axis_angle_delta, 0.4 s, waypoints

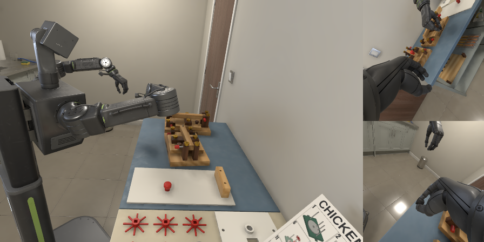R 476 -28 1012, -17 13 -98, 50 87 3, 5, tips 13 27 104, 14 51 106, 6 38 53, -9 35 47, -18 35 43. L 529 243 1059, 11 -2 -99, -40 91 -6, 18, tips 13 -23 104, 20 -54 105, 5 -53 105, -8 -34 56, -18 -32 50. Base. Camera -196 -895 1469, 70 59 -41, 67 -74 10

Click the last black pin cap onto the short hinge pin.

right position: 2.5 -10.1 6.1; rotation: 0.70 -0.49 -0.52 3.9; gripper: 0.0; thumb: 0.1 1.1 -0.3; index: 0.1 -1.1 -0.4; middle: 0.0 -0.1 0.1; ring: 0.0 0.0 0.0; little: 0.0 0.0 0.0
left position: -2.4 -14.0 -2.0; rotation: -0.21 -0.68 -0.70 13.9; gripper: 0.6; thumb: 0.0 -0.5 0.0; index: 0.0 0.7 0.0; middle: 0.0 0.7 0.0; ring: 0.0 0.0 -0.1; little: 0.0 0.0 0.0
base: 0.0 0.0 0.0
